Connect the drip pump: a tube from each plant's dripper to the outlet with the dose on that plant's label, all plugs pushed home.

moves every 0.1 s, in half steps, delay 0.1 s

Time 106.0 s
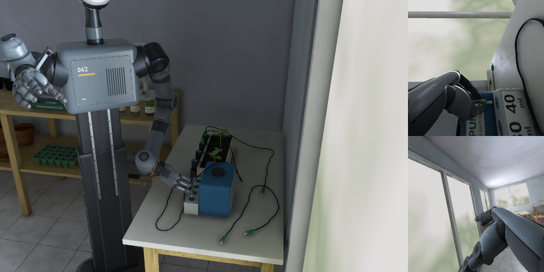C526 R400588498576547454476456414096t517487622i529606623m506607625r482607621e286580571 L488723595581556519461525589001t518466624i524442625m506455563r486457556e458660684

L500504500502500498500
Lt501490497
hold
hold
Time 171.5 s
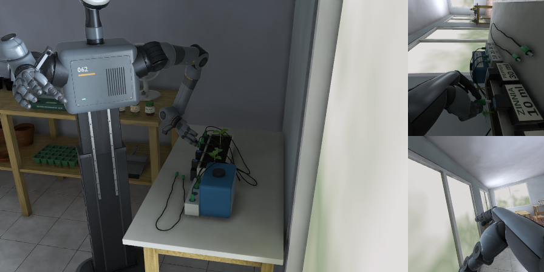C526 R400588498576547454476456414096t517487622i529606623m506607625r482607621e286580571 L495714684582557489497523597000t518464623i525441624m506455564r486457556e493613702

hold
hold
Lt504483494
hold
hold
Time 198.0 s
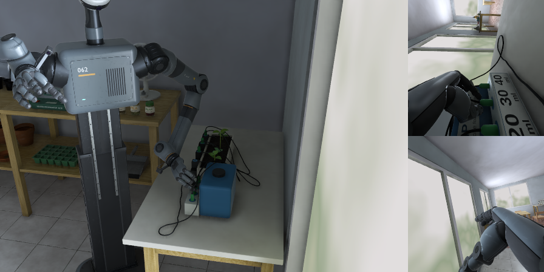C526 R400588498576547454476456414096t517487622i529606623m506607625r482607621e286580571 L493726605579558480504528596009t516470624i525435626m506455572r487460564e493640688

L484492503505500514500t501502500i500500499r500500502e514482501
L476486504503500518500i500501500e514478503
L471478506503500520500e511474511
L469470508505500518500
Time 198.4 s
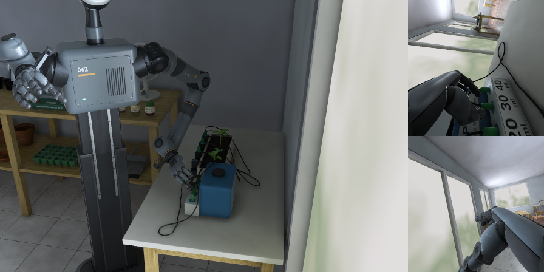C526 R400588498576547454476456414096t517487622i529606623m506607625r482607621e286580571 L489724606571567481500526596015t517475624i525432625m506456575r487460567e495637689

L477476506503502512500
hold
hold
hold
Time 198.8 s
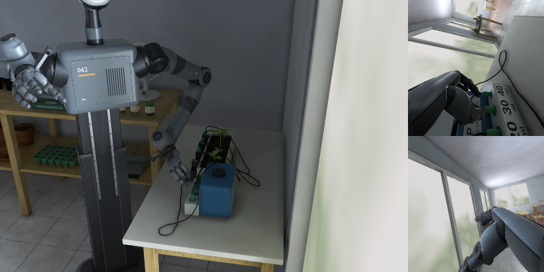C526 R400588498576547454476456414096t517487622i529606623m506607625r482607621e286580571 L485720607566573482499525597014t517475624i525432625m506456575r487460567e497632691

L500500498
Lt499501500i500499500
L491498509502498504500t500507500i501493500
L480496521503496508500t500509500i501491500
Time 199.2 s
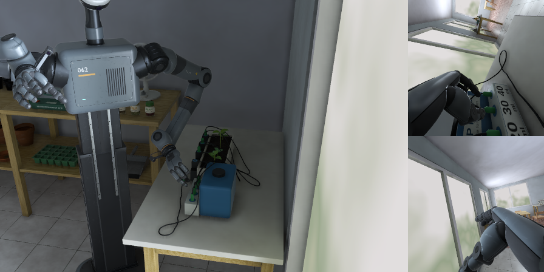C526 R400588498576547454476456414096t517487622i529606623m506607625r482607621e286580571 L485720607566573482499525597014t517475624i525432625m506456575r487460567e497633691

L477502538503498510500
L478512555505498510500
L481522563507498511500
L489530561507500511500
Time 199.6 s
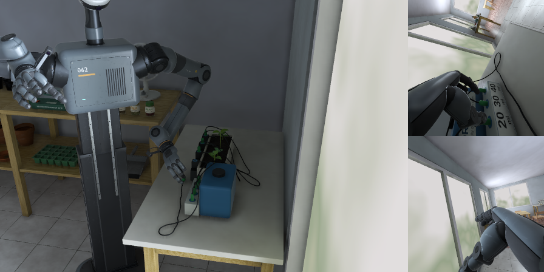C526 R400588498576547454476456414096t517487622i529606623m506607625r482607621e286580571 L479722616560579486495521598027t517484624i526424625m506456575r487460567e496629693

L498536558505500510500
L502542556505498510500
L504548550507498511500
L507552545507498511500
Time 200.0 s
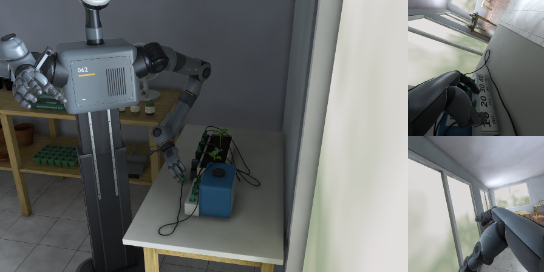C526 R400588498576547454476456414096t517487622i529606623m506607625r482607621e286580571 L479728627555583489493517598028t517484624i526423625m506456575r487460567e496626695

L510550533507500511500
L510546521505500510500
L509536511505498510500
L506522504507498511500
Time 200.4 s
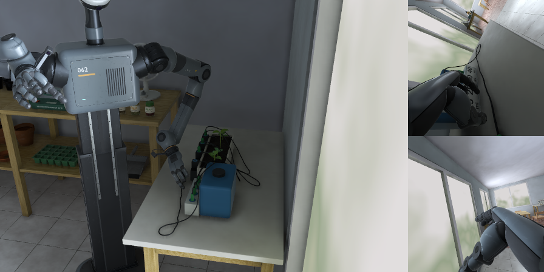C526 R400588498576547454476456414096t517487622i529606623m506607625r482607621e286580571 L480740635548588494491512599028t517484624i526423625m506456575r487460567e496628694

hold
L502502498
hold
hold
hold
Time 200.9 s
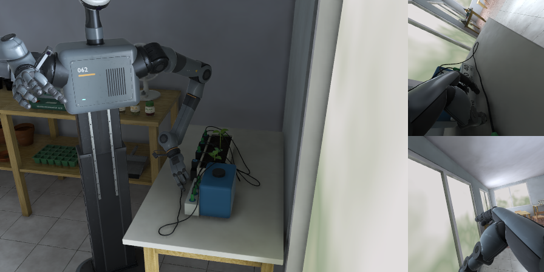C526 R400588498576547454476456414096t517487622i529606623m506607625r482607621e286580571 L481742635545589497490508599028t517484624i526423625m506456575r487460567e497628693

L500504500500500502500
L502510500500502502500
L502510500
L502508502
L500504502
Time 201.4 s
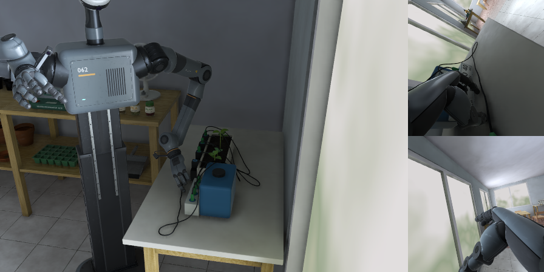C526 R400588498576547454476456414096t517487622i529606623m506607625r482607621e286580571 L481743635544590496491509599028t517484624i526423625m506456575r487460567e497629693

hold
hold
L494502504500506500500t501501500
L483502507500514500500
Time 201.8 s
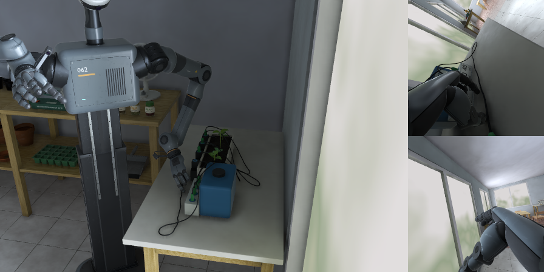C526 R400588498576547454476456414096t517487622i529606623m506607625r482607621e286580571 L481744635544590496491508599027t516483624i526423625m506456575r487460567e497629693

L473502508500524500500
L465500509500530500500t502502500
L461500511500534500500
L461500513500534500500
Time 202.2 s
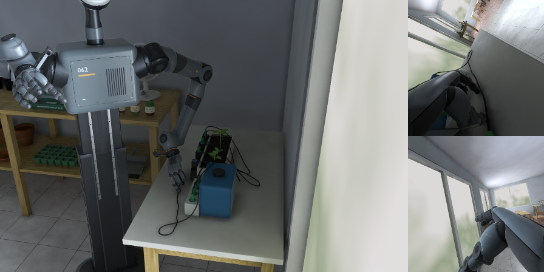C526 R400588498576547454476456414096t517487622i529606623m506607625r482607621e286580571 L476744637543590490507508599028t516484623i526423625m506456575r487460567e498628692

L461502513500534502500
L461502511498534502500
L463502511500532500500
L471500512500526500500
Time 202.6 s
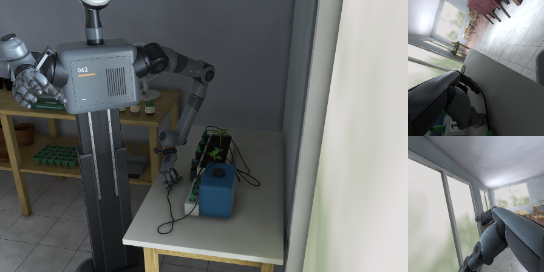C526 R400588498576547454476456414096t517487622i529606623m506607625r482607621e286580571 L468744638539590480529508595029t516485623i526423625m506456575r487460567e501628690

L483492507500516502500
L498484502t502499500
L502474498t500499500
L502470498
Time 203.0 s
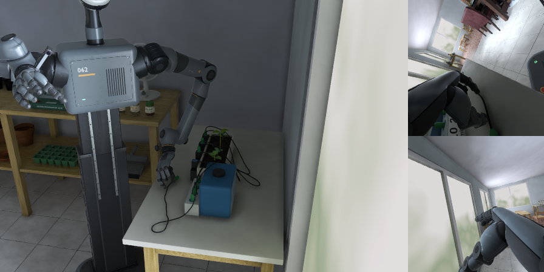C526 R400588498576547454476456414096t517487622i529606623m506607625r482607621e286580571 L463742640535590474543508590029t518485623i526423625m506456575r487460567e503626689

L502480500t499499500
L502492500
hold
hold
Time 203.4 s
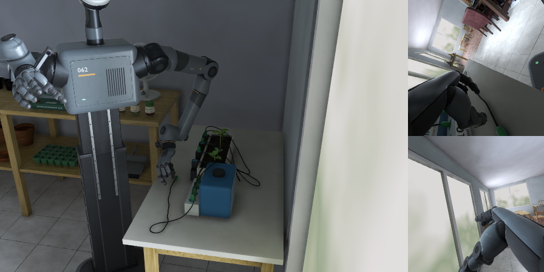C526 R400588498576547454476456414096t517487622i529606623m506607625r482607621e286580571 L464738640535590475543508590028t517484623i526423625m506456575r487460567e504622689

hold
L500498502506502494500
L498496502515506489500
L498496502521510486500
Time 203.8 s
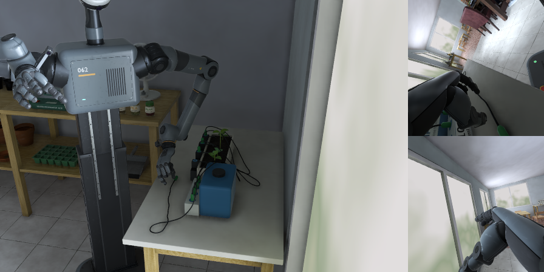C526 R400588498576547454476456414096t517487622i529606623m506607625r482607621e286580571 L464738640536590476544506590028t517484623i526423625m506456575r487460567e504622689

L498496502527512484500
L498496502530512480500e496496506
L498496500530514480500
L498496500532514480500
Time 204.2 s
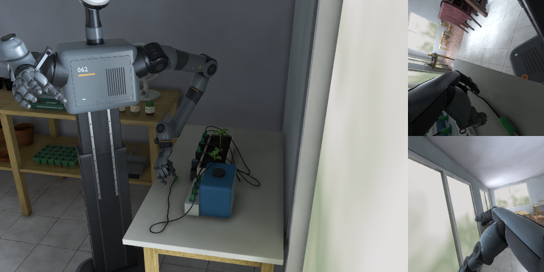C526 R400588498576547454476456414096t517487622i529606623m506607625r482607621e286580571 L464737641547588491551481584028t517484623i526423625m506456575r487460567e503620691

L498498504533514482500t500498500i500503500
L498498504535514489500t500492500i499508500
L500500502534514497500t500498500i500502500
L500500504534514504500t500492499i499507499m500500499r500500498
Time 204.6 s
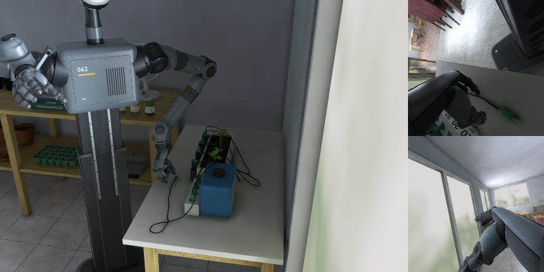C526 R400588498576547454476456414096t517487622i529606623m506607625r482607621e286580571 L464736642555583507556457570022t517480623i526428625m506456575r487460567e502623690

L502500504533512512500t500498500i500504500m500501500r500500499
L502500502533508520500t500497500r500500501
L502502502532506524500t500498500i500503500m500500501r500500501
L502504504530508524500t500497500
